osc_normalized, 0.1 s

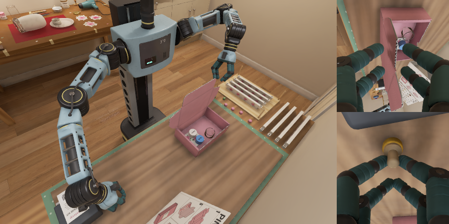R 523 -500 51, 6 31 -95, -98 18 0, 9, tips 19 -12 131, 19 13 131, -19 7 130, -19 -5 131. L 421 182 255, 25 -44 -87, 97 11 22, 23, tips 19 20 131, 19 -19 131, -19 -20 131, -19 20 131. Base. Camera 741 -486 782, -45 45 -77, 65 76 6

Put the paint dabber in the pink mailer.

[-0.001, -0.002, 0.025, 0.000, 0.000, 0.000, 1.00, 0.000, 0.000, 0.000, 0.000, 0.000, 0.000, 0.000, 0.000, 0.000, 0.000, 0.000, 0.000, 0.000, 0.000, 0.000, 0.000, 0.000, 0.000, 0.58, 0.000, 0.000, 0.000, 0.000, 0.000, 0.000, 0.000, 0.000, 0.000, 0.000, 0.000, 0.000, 0.000, 0.000, 0.000]
